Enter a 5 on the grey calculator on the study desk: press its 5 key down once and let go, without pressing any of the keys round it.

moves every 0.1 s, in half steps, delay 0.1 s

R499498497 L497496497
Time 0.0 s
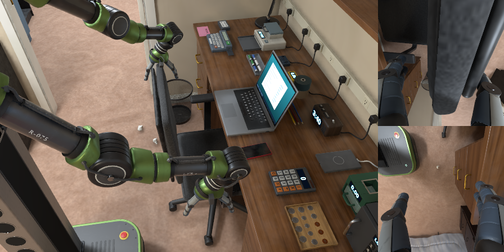C545 R511735389500600500599500513126t500425646i512574647m488574647e450649372 L461736573500600500401500487126t500575645i512426647m488426647e428636519

R510492502502500496500 L497486497
R527482507501500492500 L498470499
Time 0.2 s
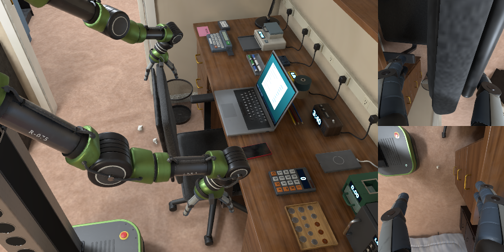C545 R511735389500600500599500513126t500425646i512574647m488574647e450649372 L461736573500600500401500487126t500575645i512426647m488426647e428636519

R556466517504498484500 L496444505503500497500
R582450528505498478500 L494420515507500494500
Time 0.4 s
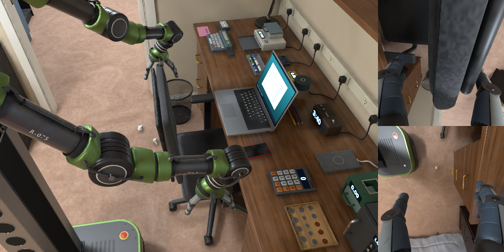C545 R513734390502600500599498513126t500425646i512574647m488574647e450649372 L461734573500600500401500487126t500575646i512426647m488426647e427638518

R600436535507496473500 L490404524512500492500
R609426539509496469500 L487398536515500489500
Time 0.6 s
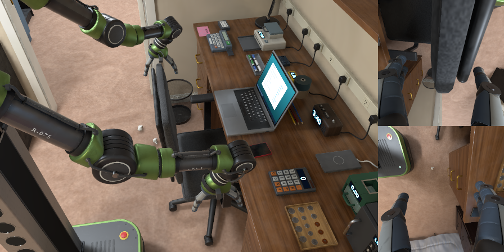C545 R520731392508600502599492514126t500425646i512574647m488574647e452647373 L461728575502600502401502487126t500575646i512426647m488426647e424642515

R612422543508494464500 L482402549519498486500
R611418545508494464500 L473410560521496485500
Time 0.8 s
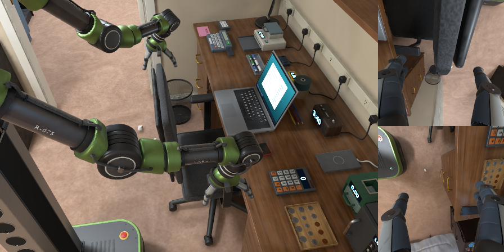C545 R528725395516599504598484515126t500425646i512574647m488574647e455644374 L460720577504600506401505487126t500575646i512426647m488426647e421646512

R609416546508494464500 L461420568521494485500
R608412548510494465500 L450432572521490485500
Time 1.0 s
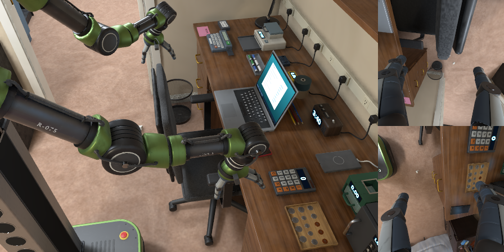C545 R540717400527596507595472516126t500425646i512574647m488574647e459640376 L457712584509599513402511486126t500575646i512426647m488426647e416648511

R604410548511494463500 L435446572518488488500
R601408549511494463500 L423460570515484491500
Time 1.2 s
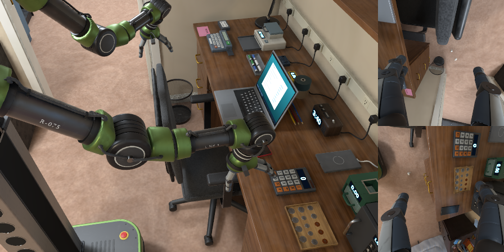C545 R546713403533594509592466517126t500425646i512574647m488574647e461639377 L455709588512598517402515484126t500575646i512426647m488426647e415649511

R598406550510494461500 L411472562511482494500
R595404553509494463500 L403484555508480497500
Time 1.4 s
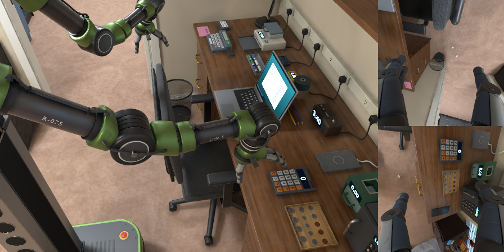C545 R554706407542590512588457517126t500425646i512574647m488574647e463636378 L449706594513597521403517481126t500575646i512426647m488426647e412649512

R592402554510494461500 L397492548505478498500
R590398555510494461500 L393496542503476499500
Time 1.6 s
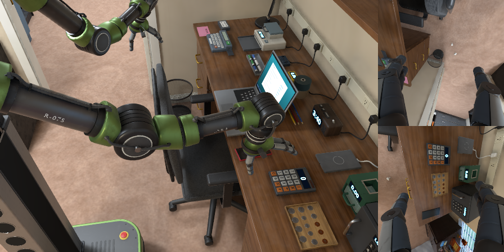C545 R562698411550585515583448517126t500425646i512574647m488574647e465634379 L442705598513596523405519476126t500575646i512426647m488426647e409650513

R585398555510492461500 L391496539500476500500
R582394558510492461500 L390498534500476500500
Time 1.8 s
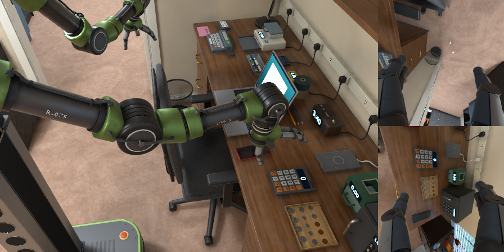C545 R571689417560577519576437517126t500425646i512574647m488574647e468630382 L432704603512596525407519469126t500575646i512426647m488426647e405650515

R576394558510490461500 L389498532500478500500
R572390561513492460500 L389498527500478500500
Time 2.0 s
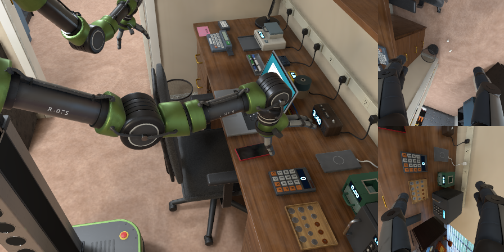C545 R577681422567570522568429517126t500425646i512574647m488574647e470627384 L423704605510596525409519463126t500575646i512426647m488426647e402650517

R568388561513490458500 L386498524500476500500
R565386562513490458500 L385498521502476501500
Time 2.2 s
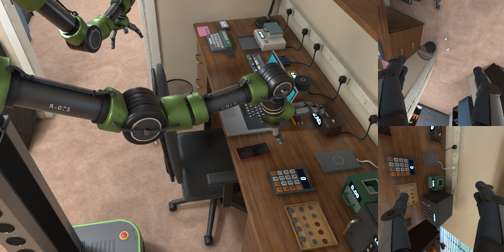C545 R582674425572564525562424516126t500425646i512574647m488574647e470626384 L417705607509596526411520460126t500575646i512426647m488426647e400650517

R560384564511490457500 L385498517502476501500
R555382564511490457500 L385498515502476501500
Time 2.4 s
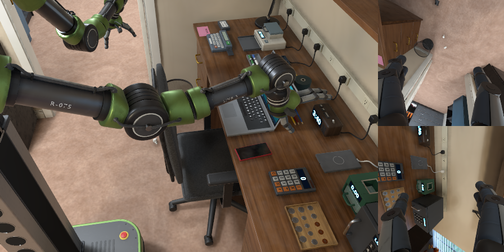C545 R587666431578555529553417515126t500425646i512574647m488574647e471624386 L408705609508596526413520454126t500575646i512426647m488426647e397650518

R547384563511490457500 L390496510500478500500
R542388561511492459500 L395496508499478502500
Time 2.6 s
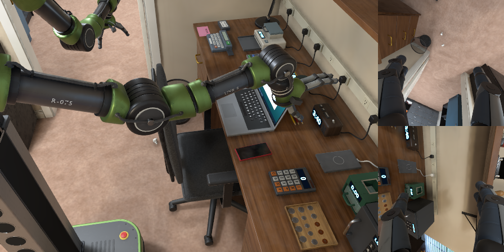C545 R592657436583545533543411514126t500425646i512574647m488574647e472622388 L400705610506596527417520449126t500575646i512426647m488426647e394650519

R530406552510492465500 L410496503499482502500
R521426539507494473500 L430498501500486500500
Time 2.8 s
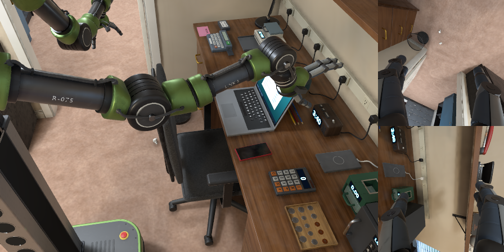C545 R595648441586535536533406512126t500425646i512574647m488574647e473620389 L392704611504596527419519444126t500575646i512426647m488426647e391650520

R512452522 L455498499500492500500
R504474510
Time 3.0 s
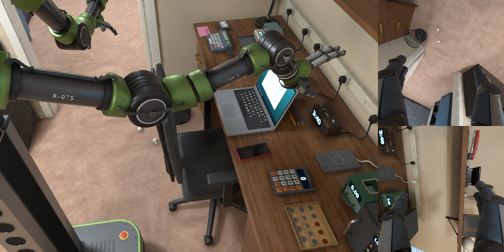C545 R597642444588528538526404511126t500425646i512574647m488574647e473619390 L386704611503596527422519441126t500575646i512426647m488426647e389649520

hold
hold
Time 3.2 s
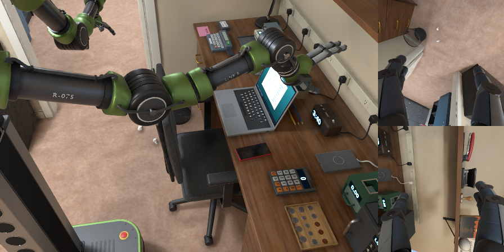C545 R597640445588526539524404511126t500425646i512574647m488574647e473618391 L385704611503596527422519440126t500575646i512426647m488426647e388649520

hold
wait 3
R496496494 L497496497
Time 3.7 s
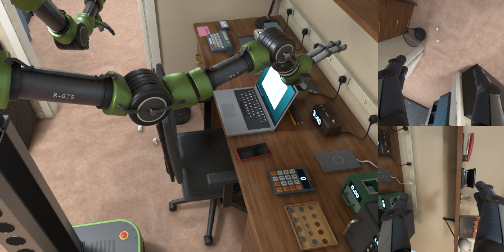C545 R597640446588526539524404511126t500425646i512574647m488574647e473618391 L384704611503596527422519440126t500575646i512426647m488426647e388649520

R494496493
hold
hold
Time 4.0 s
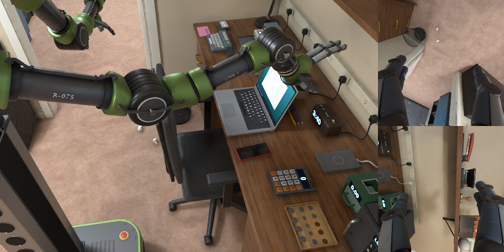C545 R597640445588526539524404511126t500425646i512574647m488574647e473618391 L384704611503596527422519440126t500575646i512426647m488426647e388649520

L497498497
hold
